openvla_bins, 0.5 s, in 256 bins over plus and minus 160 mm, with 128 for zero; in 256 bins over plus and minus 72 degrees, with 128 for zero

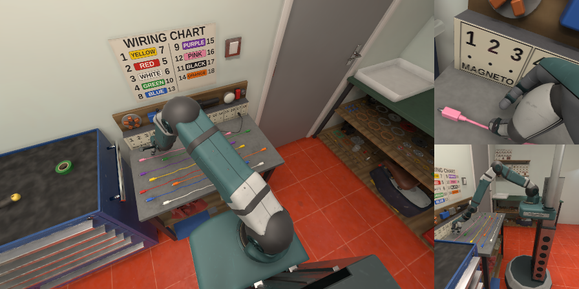R -351 36 943, -39 64 66, -27 -76 59, 8, tips 15 31 124, 15 64 126, 6 44 74. Base. Camera 828, 0 -60 -80

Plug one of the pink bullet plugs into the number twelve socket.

114 140 130 129 126 124 22 128 128 128 128 128 128 128 128 128 128 128 128
